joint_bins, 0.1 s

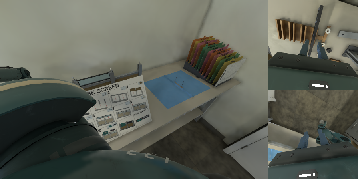R joints 99 95 -78 133 -76 106 114, 276 -371 290, 0 0 -100, -96 -28 0, 34. L joints 76 116 -116 58 117 -62 2, 26 771 89, 0 1 -100, 93 -37 0, 29. Torso joints 414. Base. Head 41 42. Camera 92 55 568, 56 49 -67, 66 -76 0

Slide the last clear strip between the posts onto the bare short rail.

128 128 128 128 128 128 128 79 132 126 121 126 130 131 127 68 128 128 128 128 128 128
